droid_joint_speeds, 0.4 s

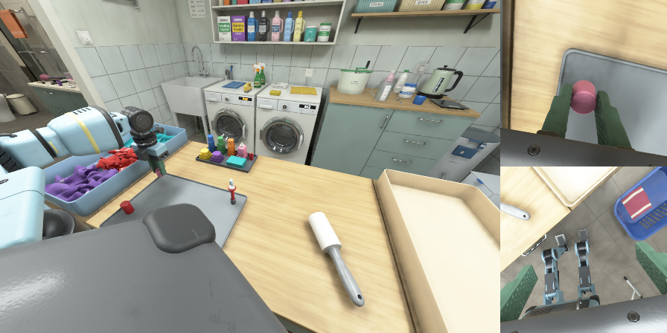R joints 143 42 -73 109 -58 114 -103, 387 -191 343, 0 0 -100, 0 -100 0, 110. L joints 119 112 -94 98 89 -87 13, 258 674 57, 0 0 -100, 45 -89 0, 26. Torso joints 395. Base. Head 47 38. Camera 176 63 472, 54 58 -62, 73 -68 0

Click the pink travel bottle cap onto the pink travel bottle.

[0.00, 0.00, 0.00, 0.00, 0.00, 0.00, 0.00, 0.00, -0.04, -0.62, 0.33, -0.30, 0.04, -0.28, 0.32, 0.99, 0.000, 0.000, 0.000, 0.000, 0.00, 0.00]
